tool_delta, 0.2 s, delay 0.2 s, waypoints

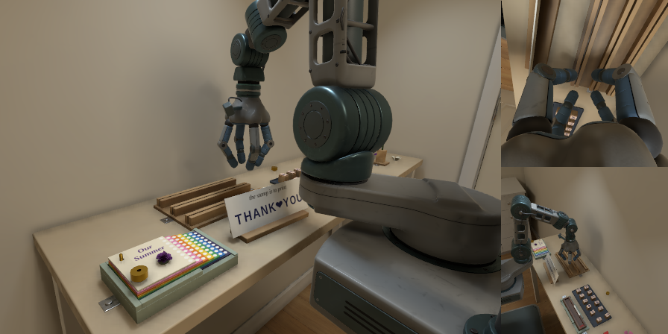R -5 189 689, 0 100 -1, -35 1 94, 42, tips 0 -30 157, 30 0 158, 0 31 157, -31 0 158. Base. Camera 1106, 1 29 96, 100 -4 0

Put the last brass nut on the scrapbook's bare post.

R426584510499500449500t500500500i500500500m500500500r500500500 B501500500
